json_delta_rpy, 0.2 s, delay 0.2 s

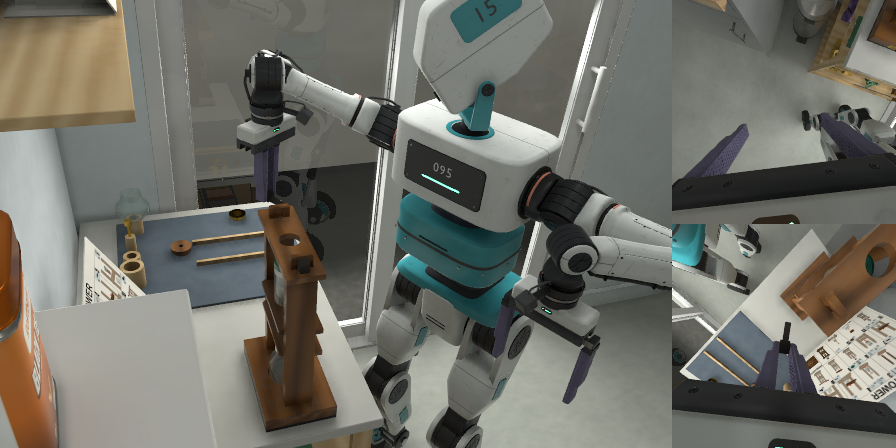R 426 -244 380, 3 0 -100, 98 20 3, 17. L 329 369 267, 0 0 -100, 0 -100 0, 128. Base. Camera 1129 647 1042, -60 -58 -54, -72 69 5

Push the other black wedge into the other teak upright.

{"right": {"position": {"x": 0.3, "y": 5.0, "z": 7.1}, "rotation": {"roll": 0.1, "pitch": 0.4, "yaw": -8.5}, "grip": 0.00}}
